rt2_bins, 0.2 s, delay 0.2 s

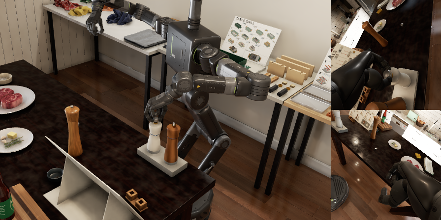R 371 -399 302, -16 19 -97, 76 64 0, 15, tips 17 26 107, 18 68 107, 6 44 74, -10 40 66, -21 39 60. L 354 377 202, 0 0 -100, -89 46 0, 17, tips 16 -31 124, 24 -63 125, 6 -63 125, -10 -41 57, -21 -40 52. Base. Camera 940 1566 1056, -40 -76 -52, -90 43 7

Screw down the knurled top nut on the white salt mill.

0 128 128 128 128 128 128 214 128 128 128 128 128 128 128 128 128 128 128 128 128 128 128 128 128 128 128 128 52 250 128 128 128 128 128 128 128 128 128 128 127 127 128 128 128 128 128 128
